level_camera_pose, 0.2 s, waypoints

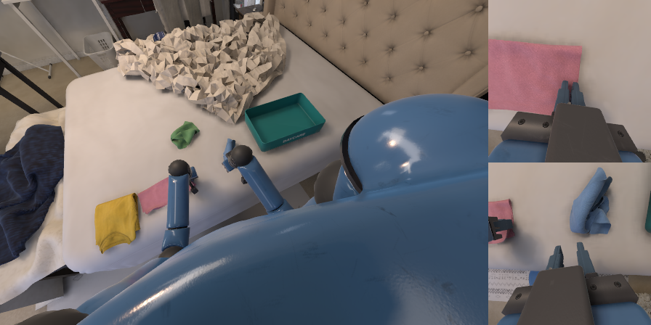R -63 688 360, -24 91 32, 80 0 60, 29. L -282 790 327, -12 97 21, 91 3 42, 8. Base. Camera 809, 0 88 48, 100 0 0
R484672340476591532580500560029 L429697332488597521591503542008 B500500500

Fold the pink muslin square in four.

L429698331487597521591503542005
